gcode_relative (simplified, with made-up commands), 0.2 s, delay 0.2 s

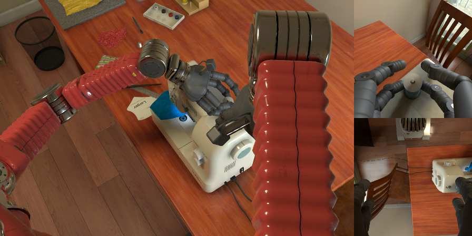R 472 -12 590, 0 0 -100, 0 100 0, 126, tips 18 -74 147, 18 74 147, -18 74 147, -18 -74 147. L 620 235 328, 60 -56 -57, -68 -73 0, 22, tips 18 19 147, 18 -19 147, -18 -19 146, -18 19 146. Camera 255 -187 1098, 24 49 -84, 86 -51 -6

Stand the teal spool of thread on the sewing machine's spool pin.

T2 G91 G1 X0.0 Y0.0 Z0.0 A0.0 B0.0 C0.0 S35.4
T2 M100 (middle) 0.0 -6.4 2.5
T2 M100 (ring) 0.0 7.5 2.4
